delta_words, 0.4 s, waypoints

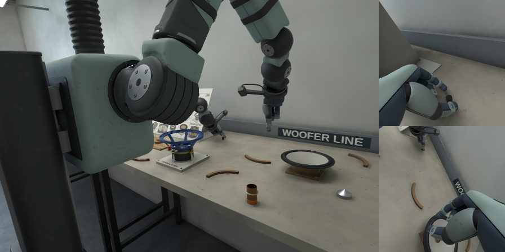R 237 178 658, 0 100 0, 32 0 95, 8, tips 13 25 104, 13 53 105, 6 37 62, -8 34 56. L 152 327 1099, 62 76 20, 30 1 -95, 14, tips 13 -21 105, 13 -58 105, 5 -36 63, -9 -33 55. Base. Camera 351, -2 23 97, 100 7 0

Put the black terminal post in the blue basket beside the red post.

R right 0 open 1t500500500i500500500m500500499r500500500 L down 15 open 1t500501499i500500500m500500500r500500500 B500500500
